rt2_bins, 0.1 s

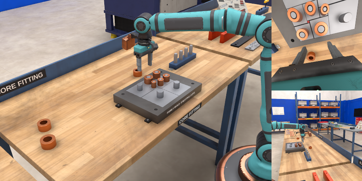R 692 217 973, 0 0 -100, 2 100 0, 70. Camera -150 1231 1619, 57 -64 -51, -75 -66 -2

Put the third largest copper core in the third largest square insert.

0 142 120 125 129 127 130 92
